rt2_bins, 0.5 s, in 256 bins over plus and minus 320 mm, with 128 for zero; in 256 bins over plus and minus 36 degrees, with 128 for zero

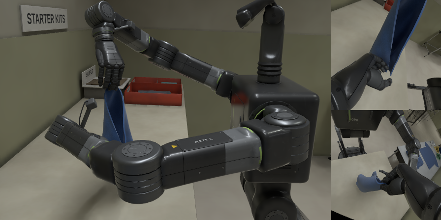R 472 -72 393, 13 -18 -97, -57 79 -22, 0, tips 18 38 125, 22 52 126, 4 50 125, -13 47 122, -27 49 109. L 432 3 190, -82 -19 -55, -39 88 27, 28, tips 15 -25 124, 21 -69 125, 4 -68 125, -12 -69 122, -27 -71 109. Base. Camera 265 851 602, 4 -96 -29, -100 -5 4

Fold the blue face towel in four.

0 128 128 128 128 128 128 255 128 128 128 128 128 128 128 128 128 128 128 128 128 128 128 128 128 128 128 128 128 180 128 128 128 128 128 128 128 128 128 128 128 128 128 128 128 128 128 128
